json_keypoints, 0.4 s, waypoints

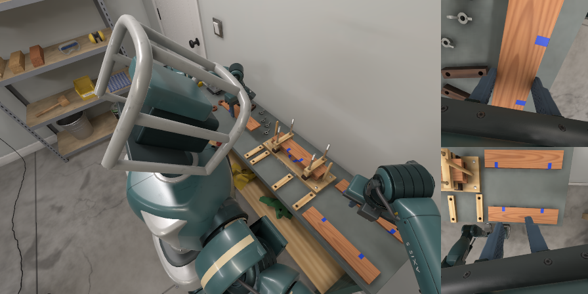R 375 -278 218, 25 7 -97, 26 -97 0, 34. L 432 349 88, 0 0 -100, -100 0 0, 55. Base. Camera 6 -294 750, 27 59 -76, 84 -53 -11
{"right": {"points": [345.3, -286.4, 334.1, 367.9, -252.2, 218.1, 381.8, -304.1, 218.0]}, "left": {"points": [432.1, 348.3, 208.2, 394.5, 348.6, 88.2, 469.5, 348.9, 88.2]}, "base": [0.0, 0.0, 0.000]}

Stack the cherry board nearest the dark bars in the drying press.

{"right": {"points": [345.3, -286.6, 334.1, 368.0, -252.4, 218.2, 381.9, -304.3, 218.1]}, "left": {"points": [429.8, 323.0, 284.9, 396.8, 323.3, 165.0, 462.5, 323.6, 164.9]}}
